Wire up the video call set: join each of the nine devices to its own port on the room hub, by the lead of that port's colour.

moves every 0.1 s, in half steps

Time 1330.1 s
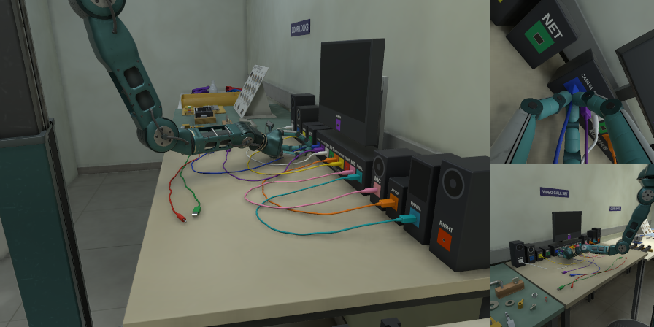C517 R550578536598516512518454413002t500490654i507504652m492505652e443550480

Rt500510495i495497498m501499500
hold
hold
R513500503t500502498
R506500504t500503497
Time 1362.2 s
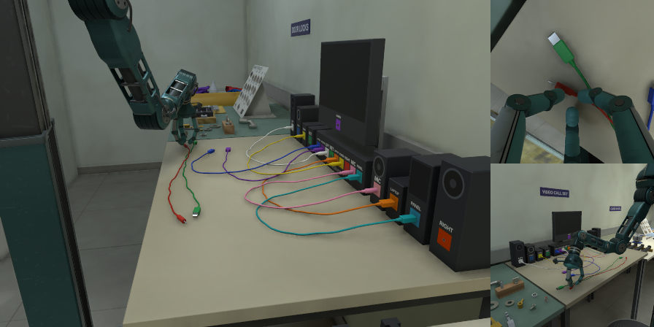C517 R442581585500600500541500409022t500477652i515509653m485509652e432542508

Rt500489500
Rt500490500
hold
Rt500496500
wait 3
R499504503
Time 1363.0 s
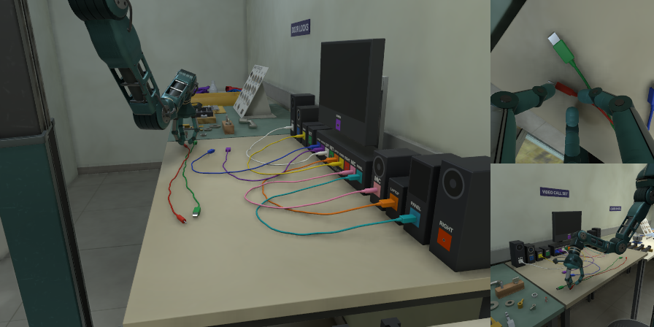C517 R442581585500600500541500409030t500465652i515509653m485509652e432542508

R499506507503502501500
R500508509
R499510507503502501500
R500512504
R498512501
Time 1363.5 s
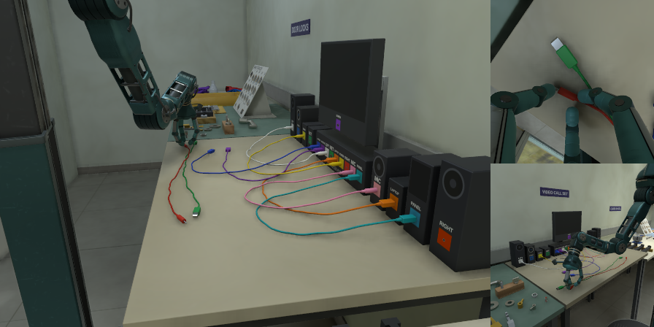C517 R442583587500600502540502408030t500465652i515509653m485509652e432542508

R499510498
R500510500
R500508500
R500506500
hold
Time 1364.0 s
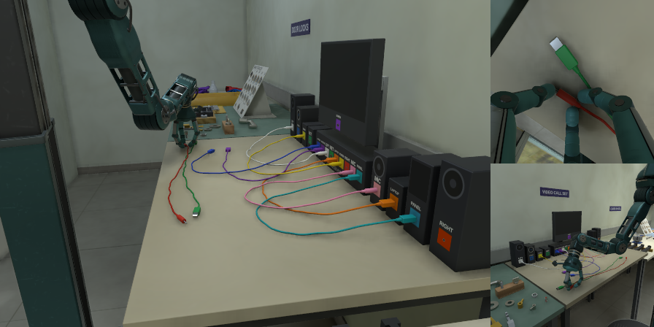C517 R441584587500600502540502408030t500465652i515509653m485509652e432542508

Rt500500501
hold
hold
Rt500501500
Rt500501499i494497500m506497500
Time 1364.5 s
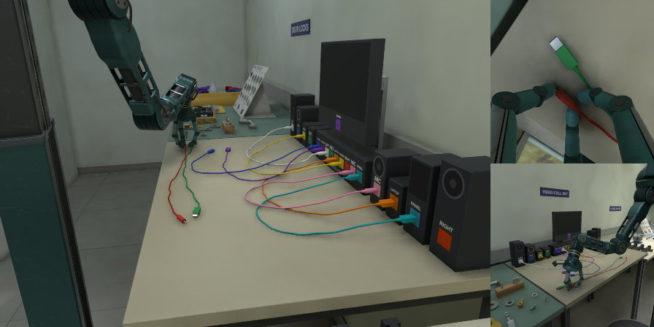C517 R441585587500600502540502408030t500465653i515509653m485509652e432542508

Rt500501498
Ri494497500m506497500
Rt500499499i495497500m506497500
Rt500499501i493496499m506497500
Ri493496499m506497500
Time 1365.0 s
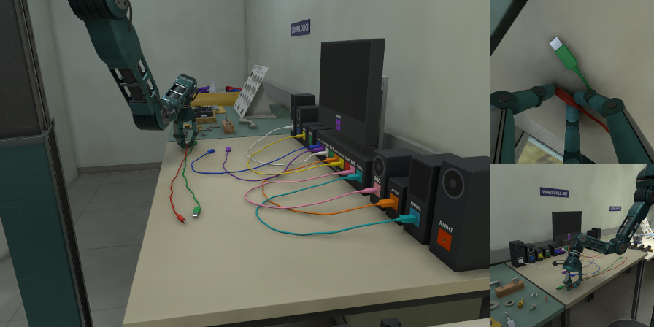C517 R441585587500600502540502408021t500465652i509505654m491505654e432542508

Rt500501502i491495497m507496498
Rt500503501i491495495m508496496
Ri497499497m505497496
Rt500500499i501500499m501499498
Ri501501500m500500499
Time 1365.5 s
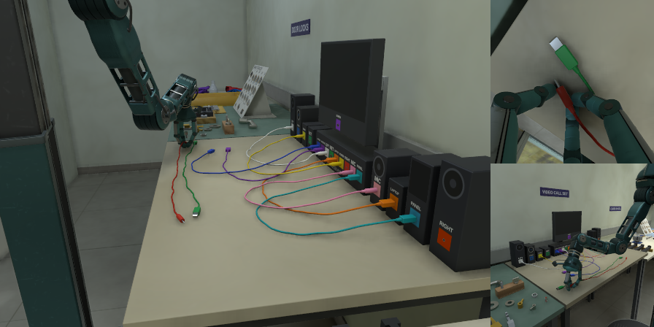C517 R441585587500600502540502408016t500466653i506504653m493504653e432543508

hold
hold
Rm500500499
R500502500501500502500
R502502499506500504500
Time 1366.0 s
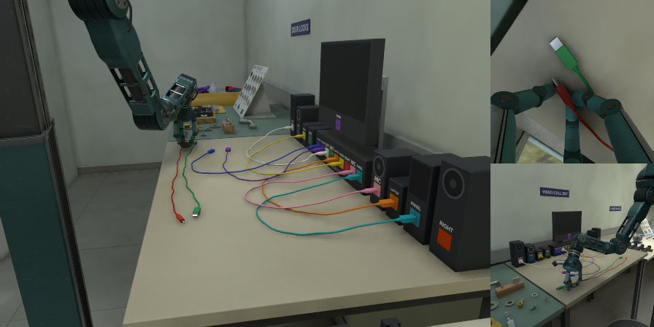C517 R441585587499600502540502408018t500465652i507504653m492505653e432543508

R503500496514500506500
R502500495522500509500
R502500495529500512500
R502502495532500515500
R502502495532500515500
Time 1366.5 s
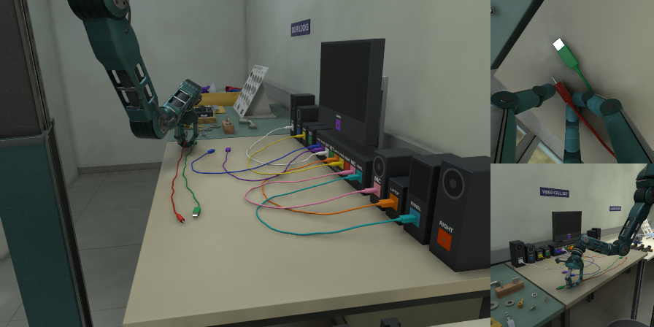C517 R442584587490597522539524411018t500465652i507504653m492505652e432547498

R502504495531500513500
R504504494531500513500
R504504494532500515500
R502504495532500515500
R502506495531500513500
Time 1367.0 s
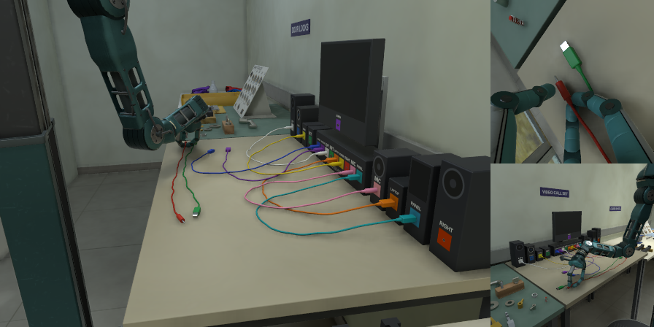C517 R442584586478584549534554423018t500465652i507504653m492505652e431552486

R503504496531500513500
R503506496532500515500
R502506495532500515500
R502506495531500513500
R503506496531500513500
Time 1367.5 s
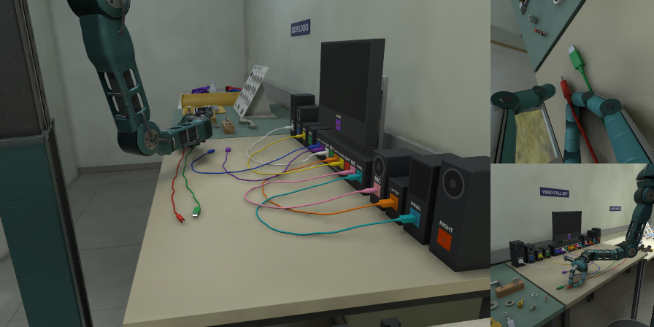C517 R442584586469566568526575439018t500465652i507504653m492505652e430553479

R501506497529500512500
R501504497523500511500
R500504500514500506500
hold
hold
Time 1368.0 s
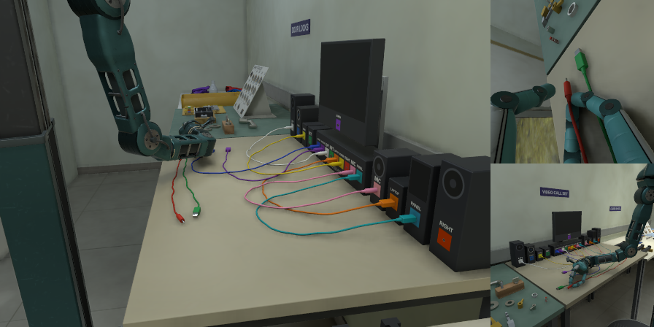C517 R442584585465548580519588456017t500465652i506504653m492505652e430553479

hold
R500504500500502500500
R498504501500514500500
R496504500500526500500
R495502498500532500500
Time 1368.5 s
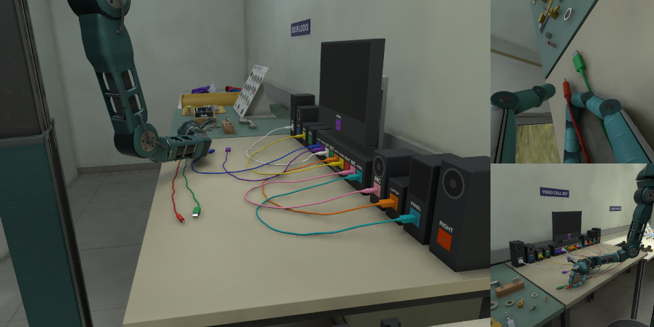C517 R442584586472548583515588454017t500465652i506504653m492505652e427554476

R496504497500532500500
R496504497500520500500
R499504498500508500500
hold
hold
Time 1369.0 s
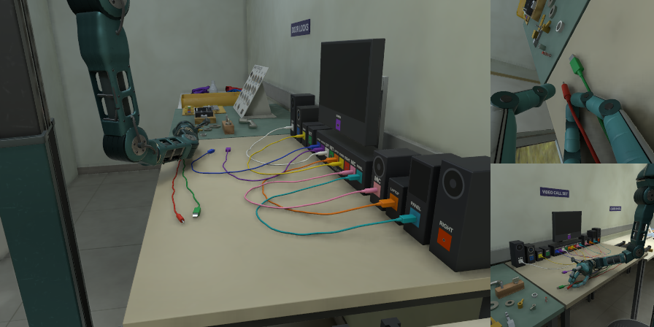C517 R442584585485548586508587452017t500465652i506503652m492505652e424554470

hold
Rt500507503m503499499
hold
Rt500509501
Rt500514498
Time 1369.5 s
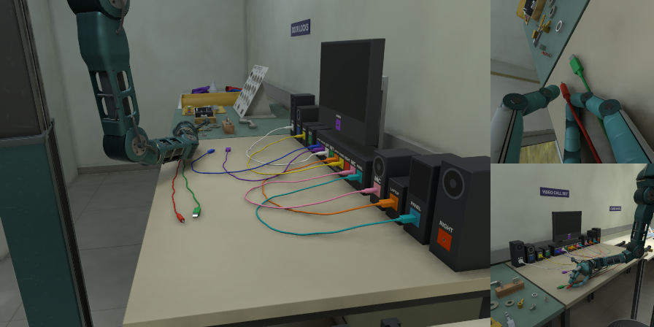C517 R442584585485548586508588452010t500473655i506503652m494504652e424554470

Rt500513497
Rt500509498
hold
Rt500504499i503502500
Rt500505499i504502500m501499499
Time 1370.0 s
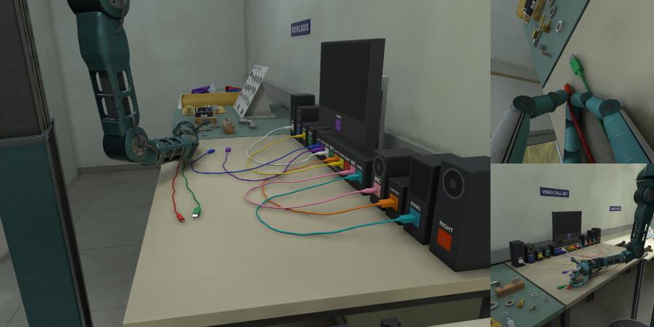C517 R442584585485548586508588452002t500485653i506503652m494503652e424554470

Rt500506499i505503501
Rt500506498i506504502m502499498
Ri506504503
Rt500504497i505503503m504498497
hold
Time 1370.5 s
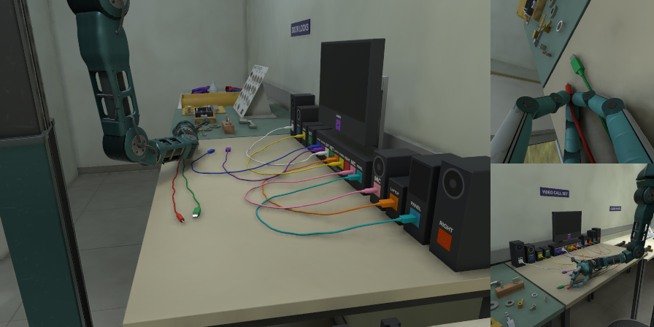C517 R442584585485548586508588452003t500487653i508505652m493504651e424554470

hold
hold
R503498501
R503492501
R501484502
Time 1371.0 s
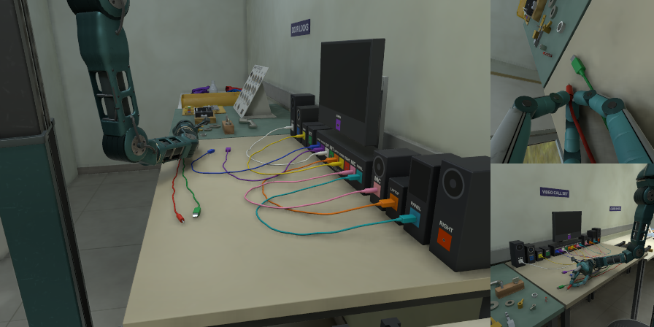C517 R442583585485549586508587452005t500487652i511506654m494504651e423554470

R500480500
R500480500
R500482500
hold
hold
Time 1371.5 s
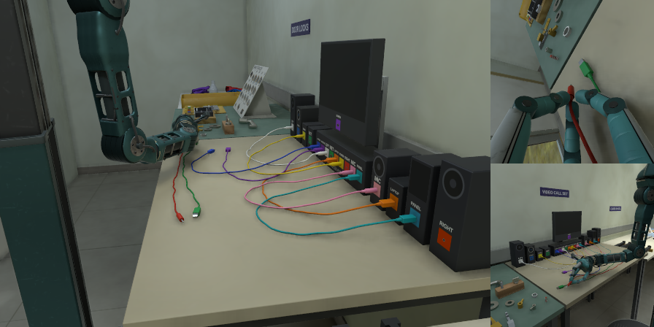C517 R442578585485548586508587452006t500487652i512507654m494504651e423554469

hold
Rt500497501i495497498m501499501
Rt500496502m502499501
Rt500496502m503498500
Rt500500501i497498498m501499500
